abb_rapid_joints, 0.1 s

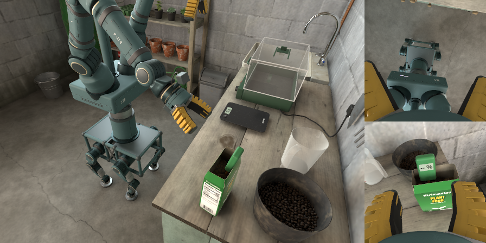R joints -11 25 -30 103 -22 -12 12, 688 -357 274, 87 -12 -47, -14 -99 0, 59. L joints -35 26 -3 70 -16 95 33, 504 10 449, 0 0 -100, 0 -100 0, 87. Torso joints 116. Camera 835 -781 635, -33 70 -64, 89 45 3
T_ROB_R: MoveAbsJ [-10.6,25.0,-30.2,102.8,-22.4,-12.5,11.8], vmax, fine, tool0;
T_ROB_R: g_MoveTo 58.6;
T_ROB_L: MoveAbsJ [-35.2,26.4,-2.7,69.8,-15.6,94.8,32.9], vmax, fine, tool0;
T_ROB_L: g_MoveTo 87.0;
Set_torso [116.0];

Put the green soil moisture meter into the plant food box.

T_ROB_R: MoveAbsJ [-14.7,20.8,-33.3,106.4,-21.0,-11.3,9.7], vmax, fine, tool0;
T_ROB_R: g_MoveTo 57.4;
T_ROB_L: MoveAbsJ [-35.2,26.4,-2.7,69.8,-15.6,94.7,32.9], vmax, fine, tool0;
